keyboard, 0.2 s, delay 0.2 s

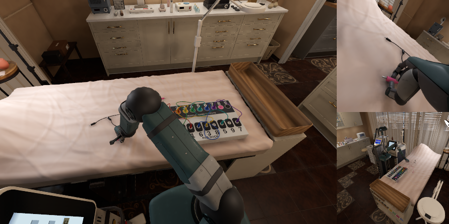R -299 802 476, -14 98 -10, -54 0 84, 1, tips 18 34 106, 20 56 107, 6 43 67. Base. Head -12 49. Camera 798, 0 75 66, 100 0 0

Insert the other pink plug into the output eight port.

> r19 x1 thumb 2 10 -8 index 3 -9 -7 middle 0 1 -1
